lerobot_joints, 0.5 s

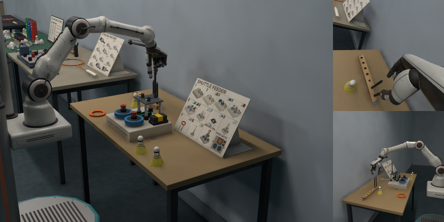R joints -4 35 71 14 54 -62, 789 143 217, -1 0 -100, 79 61 -1, 30, tips 21 31 177, 22 102 178, 8 62 106, -14 57 93, -30 55 84. Torso joints 444. Base. Camera -409 -1990 875, 49 80 -35, 86 -52 0
{"j1.pos": -3.9, "j2.pos": 34.5, "j3.pos": 71.2, "j4.pos": 13.6, "j5.pos": 53.6, "j6.pos": -62.1, "grip.pos": 22, "thumb_x.pos": 21.1, "thumb_y.pos": 30.5, "thumb_z.pos": 177.1, "index_x.pos": 21.9, "index_y.pos": 102.2, "index_z.pos": 178.3, "middle_x.pos": 8.5, "middle_y.pos": 62.3, "middle_z.pos": 105.6, "ring_x.pos": -13.7, "ring_y.pos": 56.7, "ring_z.pos": 93.5, "little_x.pos": -30.4, "little_y.pos": 55.4, "little_z.pos": 84.4, "t1.pos": 444.0, "forward.pos": 0.0, "left.pos": 0.0, "turn_left.pos": 0.0}

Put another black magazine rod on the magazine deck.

{"j1.pos": -5.5, "j2.pos": 38.7, "j3.pos": 73.7, "j4.pos": 18.8, "j5.pos": 45.2, "j6.pos": -62.8, "grip.pos": 22, "thumb_x.pos": 21.3, "thumb_y.pos": 30.5, "thumb_z.pos": 177.1, "index_x.pos": 21.6, "index_y.pos": 102.3, "index_z.pos": 178.2, "middle_x.pos": 8.3, "middle_y.pos": 62.3, "middle_z.pos": 105.7, "ring_x.pos": -13.7, "ring_y.pos": 56.7, "ring_z.pos": 93.5, "little_x.pos": -30.3, "little_y.pos": 55.4, "little_z.pos": 84.0, "t1.pos": 444.1, "forward.pos": 0.0, "left.pos": 0.1, "turn_left.pos": 0.0}
